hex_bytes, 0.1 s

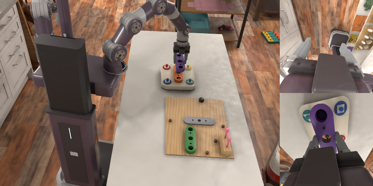R 261 1061 1571, 0 100 0, -100 0 3, 54. L -564 932 1822, 0 100 0, 98 0 -22, 94. Base. Camera 1219, 1 64 76, 100 -1 0

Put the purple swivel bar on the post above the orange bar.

7AA80285C801811800858800800800800800800000800800800
